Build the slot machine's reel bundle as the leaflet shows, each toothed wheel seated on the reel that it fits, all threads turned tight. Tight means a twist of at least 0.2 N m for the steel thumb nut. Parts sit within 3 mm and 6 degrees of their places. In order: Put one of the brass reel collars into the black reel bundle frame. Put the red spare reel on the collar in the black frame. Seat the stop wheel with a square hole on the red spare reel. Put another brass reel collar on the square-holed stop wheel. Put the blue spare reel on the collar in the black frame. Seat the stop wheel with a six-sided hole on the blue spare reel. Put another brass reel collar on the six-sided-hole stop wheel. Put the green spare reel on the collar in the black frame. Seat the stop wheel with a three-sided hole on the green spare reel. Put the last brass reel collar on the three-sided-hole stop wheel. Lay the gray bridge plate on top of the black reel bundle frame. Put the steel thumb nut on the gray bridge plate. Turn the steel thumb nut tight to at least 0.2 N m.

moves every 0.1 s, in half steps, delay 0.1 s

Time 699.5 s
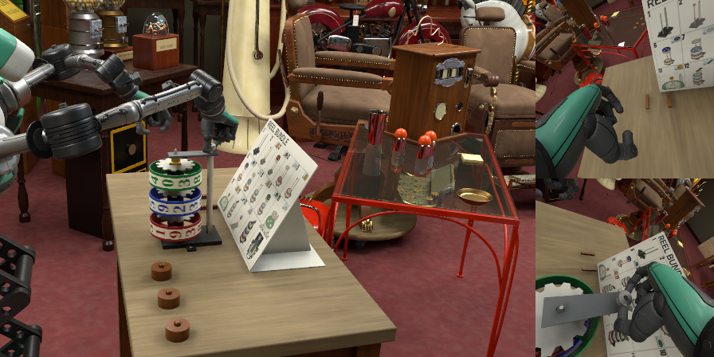C520 R473619625496600504529497596013t516527607i518566609m507545562r490543556l478542551e413585539 L426628675511599487426500433018t517477607i517430608m506457574r490459566l479461559e345589728

Rt500492501i499508499m500499504r500498504l500499501
Rt500495500i499507500m500499506l501497503
Ri499505500r500498507l501498505
Rt500500499i500501500m500500506r500500504l500499503
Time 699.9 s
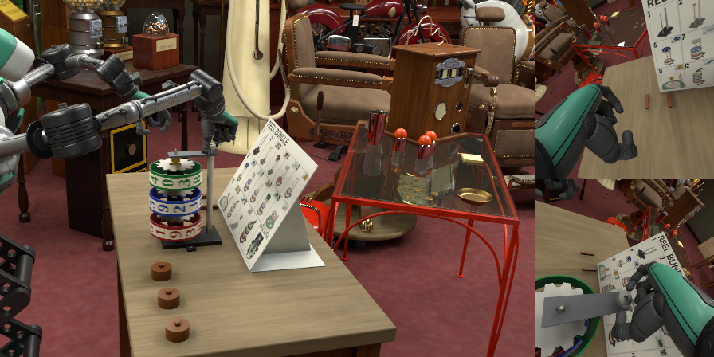C520 R473619625496600504529497596022t516521607i517573608m507544568r490541560l479539554e413585539 L426628675511599487426500433018t517477607i517430608m506457574r490459566l479461559e345589728

R497500499497500497500m500500506r500500504l500500502
R494498496493500494500l500500502
R493498492493500492500m500500503r500500502e490484491
R493498488r500500502
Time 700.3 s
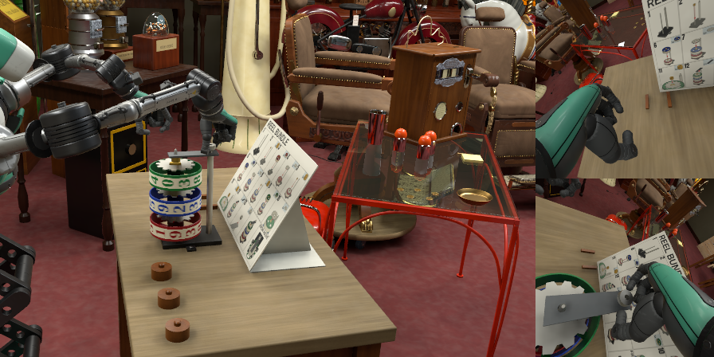C520 R472619624500600501529499596022t517521606i517573608m507543574r490541564l478539557e412584538 L426628675511599487426500433018t517477607i517430608m506457574r490459566l479461559e345589728

R499498486l500500502
R509500484r500499501
R514500481i500498499r500499501
R513500478
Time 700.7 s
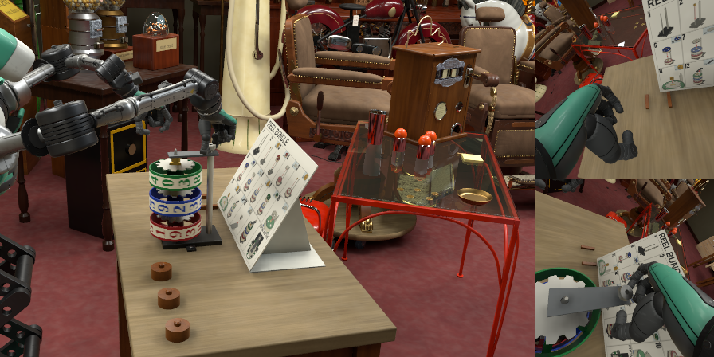C520 R473619622500600500529500596023t517521606i517575608m507543574r490540566l478539559e412584537 L426628675511598487426500433018t517477607i517430608m506457574r490459566l479461559e345589728

R505500474i500496499
R494500474
R486498475
R481498480i500497499
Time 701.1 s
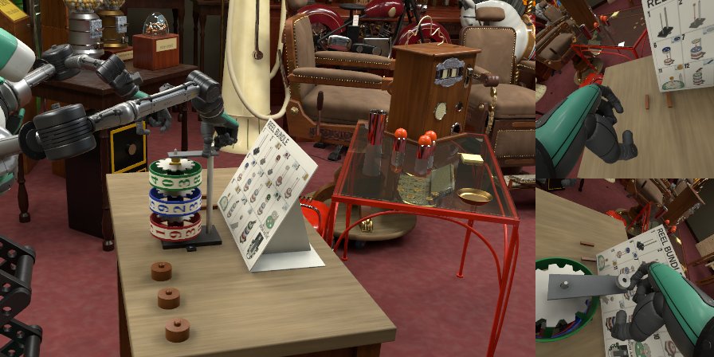C520 R474620617500600500530500595022t516521606i516573608m507543574r490540566l478539559e411584533 L426628675511599487426500433018t517477607i517430608m506457574r490459566l479461559e345589728

R477498485i500497499
R471498492
R467498503i500496499
R465498514498496501500
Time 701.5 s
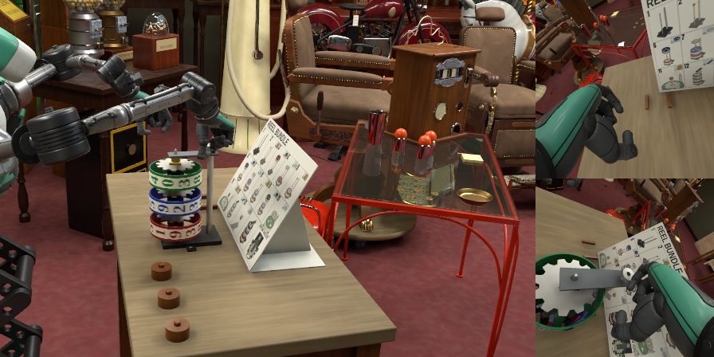C520 R471620613500600501532499595022t516521606i516573607m507543574r490540566l478539559e409585529 L427628675511599487426499433018t517477607i517430608m506457574r490459566l479461559e345589728

R464498527e499488507
R467500537
R477502546i499506502
R494504545i498512504
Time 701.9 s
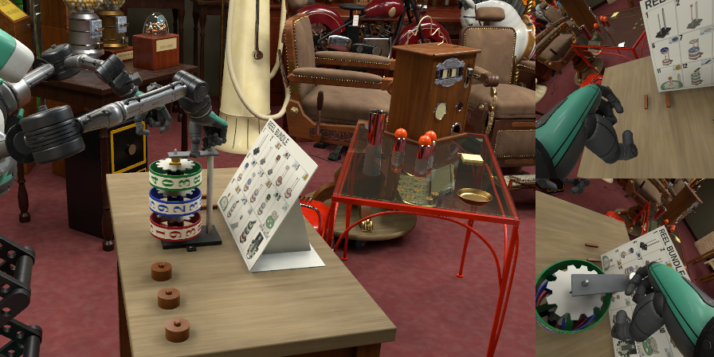C520 R466618617500600502531498595017t516521606i518564605m507543574r490540566l478539559e408583530 L425627674512599487426500433018t517477607i517430608m506457574r490459566l479461559e345589728

R510510535i498511504
R520512522i498510504
R524506512i498507502
R525500503
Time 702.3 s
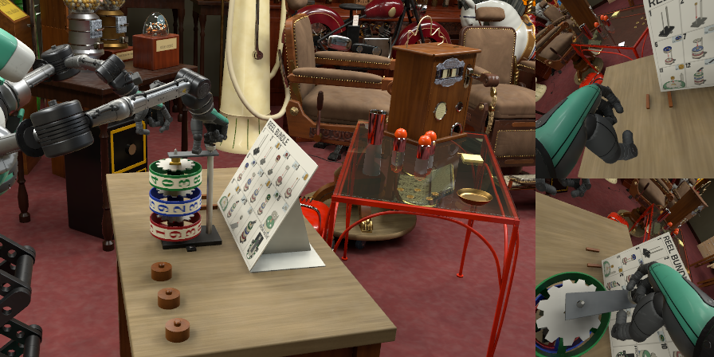C520 R469620623500600500529500596024t516521606i516576609m507543574r490540566l478539559e411583536 L426628675511599487426500433018t517477607i517430608m506457574r490459566l479461559e345589729

R523500497
R522500491i500499500
R518500486i500497500
R512498480i501496499
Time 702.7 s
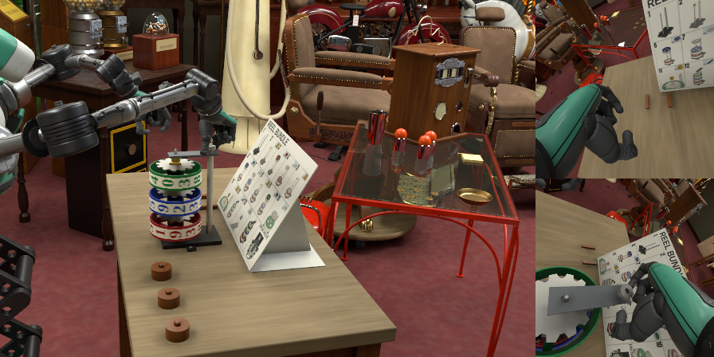C520 R473620621500600500529500596024t516521606i516576609m507543574r490540566l478539559e412584537 L426628675511599487426500433018t517477607i517430608m506457574r490459566l479461559e345589728

R504500477
R495500476i501497499
R487500477i500497499
R481498480e488496475
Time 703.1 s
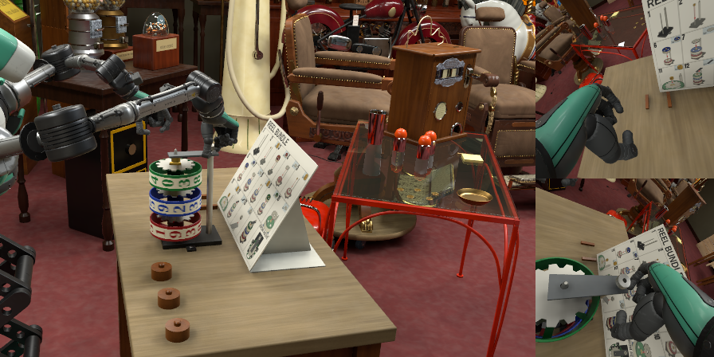C520 R474620617500600500530500595023t516521606i516575608m507543574r490540566l478539559e411585534 L426628675511599487426500433018t517477607i517430608m506457574r490459566l479461559e345589728

R476498484i501496499e486492475
R470496490i501496499
R466498501i501495499
R467496513
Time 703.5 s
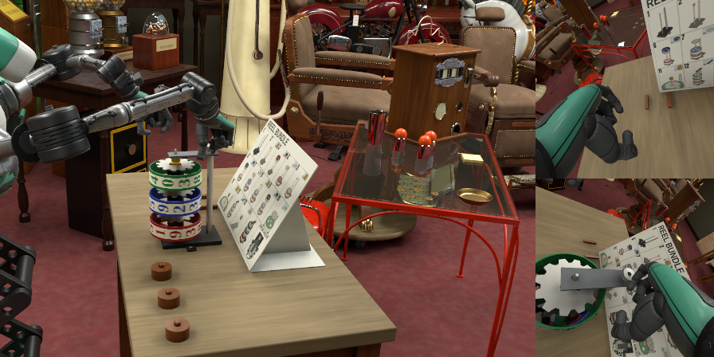C520 R471620613500600500532500595020t516521606i517569607m507543574r490540566l478539559e409584529 L427628675511599487426500433018t517477607i517430608m506457574r490459566l479461559e345589728

R470500527
R478502537i499505501
R490504540i498509503
R502506538i498512504
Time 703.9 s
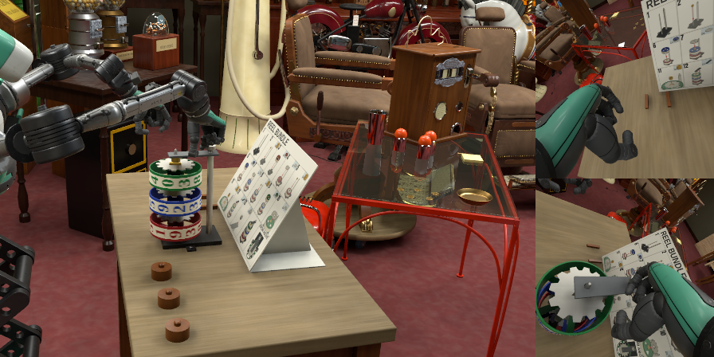C520 R466618618500600501530499595018t516521606i518566605m507543574r490540566l478539559e409583530 L425627675512598487426500433018t517477607i517430608m506457574r490459566l479461559e345589728

R512512530i498510503
R519512520i498510503
R524506512i498507502
R527502504i499505501
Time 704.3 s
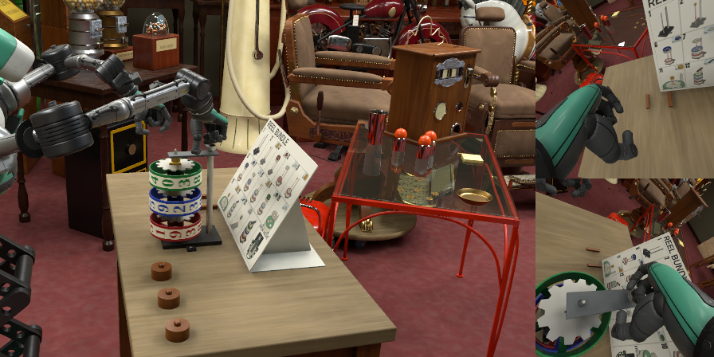C520 R469620623500600500529500596024t516521606i516577608m507543574r490540566l478539559e411583535 L426628675511599487426500433018t517477607i517430608m506457574r490459566l479461559e345589728

R525500499i500501501
R522498491i500497500
R516498485i501495499
R512500480
